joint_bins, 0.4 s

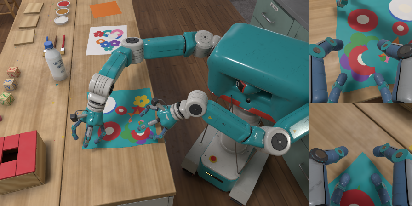R joints 87 66 -56 71 -106 72 -17, 710 -399 42, 54 -2 -84, -63 -67 -39, 55, tips 0 -34 123, 34 0 123, 0 34 123, -34 0 123. L joints 93 -3 -40 67 45 -66 152, 545 -248 62, 40 -67 -63, -36 -74 57, 72, tips 0 43 123, 43 0 123, 0 -43 123, -43 0 123. Torso joints 180. Camera 982 97 799, -55 -39 -74, -58 82 0

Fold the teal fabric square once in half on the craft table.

120 128 126 132 125 120 132 112 128 128 128 128 128 128 128 128 128 128 128 128 123 122 124 121 121 136 129 146 128 128 128 128 128 128 128 128 128 128 128 128 128
